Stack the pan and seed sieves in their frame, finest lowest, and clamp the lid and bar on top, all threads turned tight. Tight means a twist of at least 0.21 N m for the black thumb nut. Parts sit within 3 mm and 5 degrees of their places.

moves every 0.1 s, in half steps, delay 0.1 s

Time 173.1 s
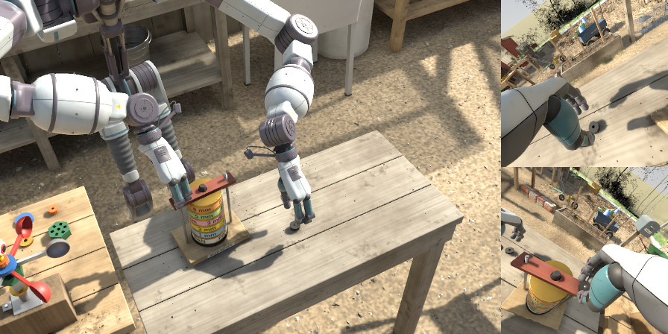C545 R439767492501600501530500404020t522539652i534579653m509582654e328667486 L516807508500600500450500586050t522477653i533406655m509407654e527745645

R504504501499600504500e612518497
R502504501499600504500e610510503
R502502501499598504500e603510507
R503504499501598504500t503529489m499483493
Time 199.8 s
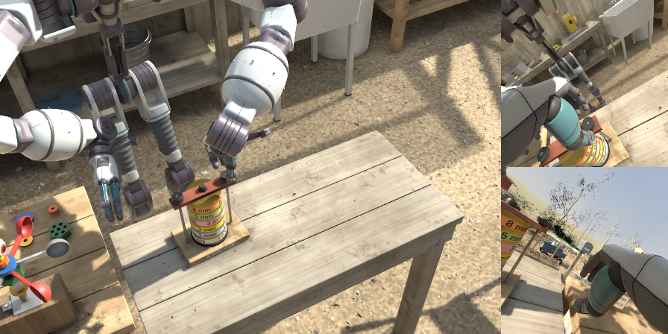C545 R391789496512579440516439423050t521523653i533593655m509593654e316694488 L468764512501600500552500415047t521476653i534409655m509409654e515678584

L504498501497384503500e565500587
L500498500497386503500e563492595
L500496500497386503500e559480600
L500498500497386503500e552472598
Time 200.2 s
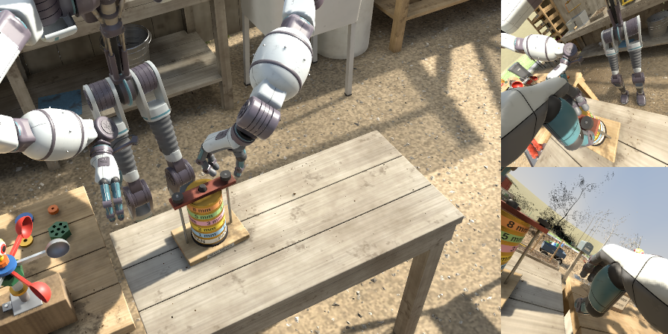C545 R392789496512579440516439423050t521523653i533593655m509593654e316694488 L468764512502600501599498490047t522476653i534409655m509409654e530676604

L503498499496394505500e541458586
L501496498496402505500
L498496499496418505500e510428543
L496494499495436503500
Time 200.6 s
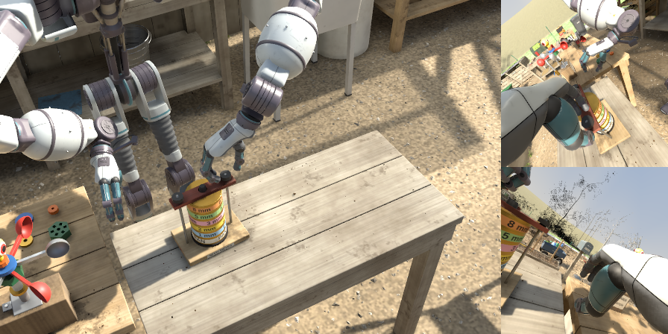C545 R392789496512579440516439423050t521523653i533593655m509593654e316694488 L468764512500600501583499556047t522476653i534409655m509409654e535664617

L496496499497448501500
L496498499497452501500e459392477
L497498497497454501500
L501496498498462499500e422372449
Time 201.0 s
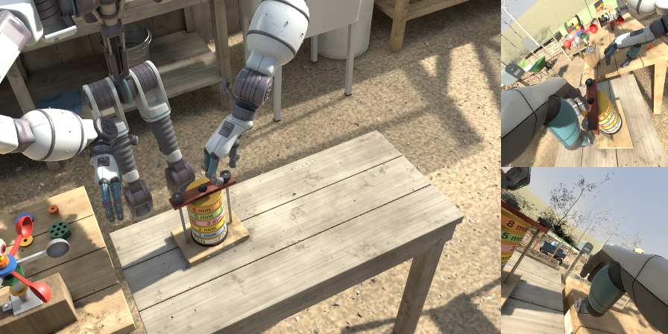C545 R392788496512579440516438423050t521523653i533593655m509593654e316694488 L468764512500600500557500582047t522476653i534409655m509409654e527642613

L499498502500474500500e441418461
L499500504502482501500e469460480
L499500504502484501500e486482491
L502498501500482500500e508506509
